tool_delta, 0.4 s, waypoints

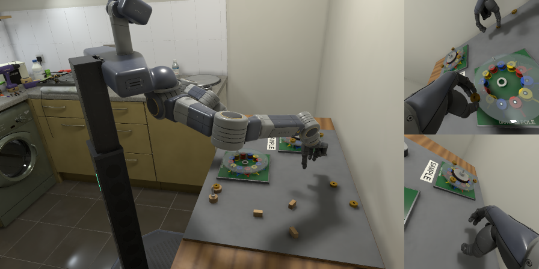R 373 616 929, 0 100 1, 66 -1 75, 54, tips 15 12 125, 24 82 126, 6 81 125, -10 40 66, -22 39 60. L 118 616 1103, 0 100 0, -100 0 -10, 18, tips 15 -30 124, 24 -63 125, 6 -61 124, -10 -43 56, -22 -42 51. Base. Camera 707, -3 45 89, 100 6 0

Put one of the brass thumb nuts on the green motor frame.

R409505526501499516501t500500500i500500500m499501500r500500500l500501499 L499501500500500500485t502490497i499506499m500504498r500499500l500500500 B500500500
